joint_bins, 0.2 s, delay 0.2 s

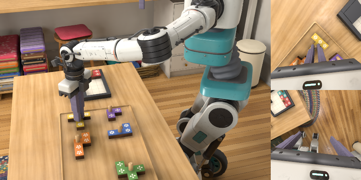R joints 118 33 -89 112 -62 96 -100, 358 -105 291, 0 0 -100, 0 -100 0, 128. L joints 89 77 -104 90 90 -75 6, 425 492 39, 0 0 -100, -13 -99 0, 13. Torso joints 337. Base. Camera -88 1368 767, 27 -80 -53, -95 -32 0

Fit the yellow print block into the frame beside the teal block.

128 128 128 127 128 128 128 255 135 130 134 132 129 115 130 0 127 128 128 128
